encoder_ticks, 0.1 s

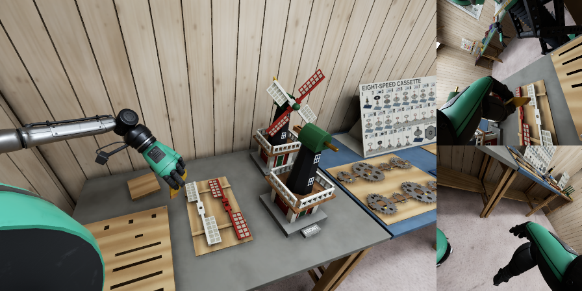R joints -58 11 37 108 76 -37 -57, 115 -449 791, 1 1 -100, 100 0 1, 96, tips 15 -12 123, 21 106 124, 4 106 125, -13 107 122, -28 104 102. L joints 12 89 -26 101 132 -67 -118, 382 352 1044, 34 -15 -93, 31 95 -3, 1, tips 15 -39 124, 23 -55 125, 6 -55 125, -10 -42 57, -22 -42 51. Torso joints 392. Base. Head 29 34. Camera 84 42 1468, 72 40 -57, 48 -88 -1
1386,2168,2464,3280,2912,1629,1398,96,15,-12,123,21,106,124,4,106,125,-13,107,122,-28,104,102,2189,3062,1757,3201,3546,1285,702,1,15,-39,124,23,-55,125,6,-55,125,-10,-42,57,-22,-42,51,392,0,0,2048,2373,2439

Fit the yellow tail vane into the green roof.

1385,2168,2464,3282,2912,1629,1399,96,15,-12,123,21,106,124,4,106,125,-13,107,122,-28,104,102,2254,2965,1820,3227,3411,1269,936,0,17,-54,119,22,-48,122,6,-48,122,-11,-43,56,-22,-42,51,391,0,0,2048,2373,2439
